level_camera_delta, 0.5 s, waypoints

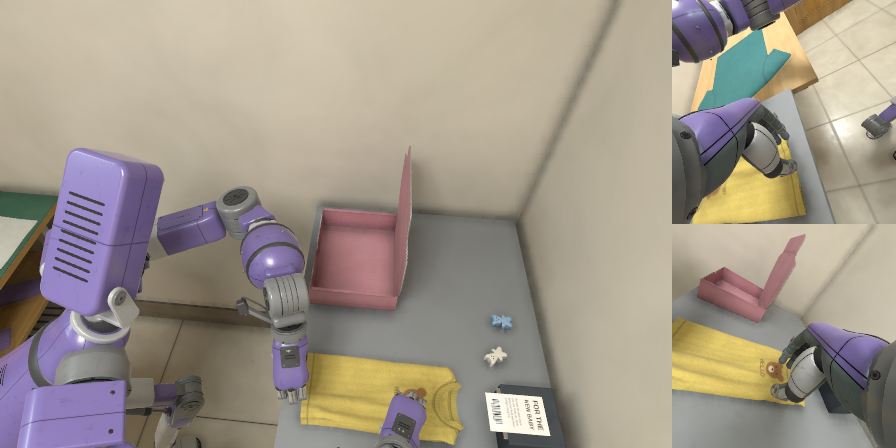R 123 894 305, 8 96 26, 43 -27 86, 35, tips 15 22 124, 21 72 125, 4 72 125, -13 72 122. L -92 894 389, -4 97 24, -11 -24 96, 34, tips 15 -22 124, 21 -71 125, 4 -72 125, -12 -72 122. Base. Camera 1002, 1 74 67, 100 -1 0

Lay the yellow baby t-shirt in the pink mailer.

R495500499497525507503t500497500i500502500m500502500r500502500 L554499520487462502503t500502500i500498500m500498500r500499500 B500500500
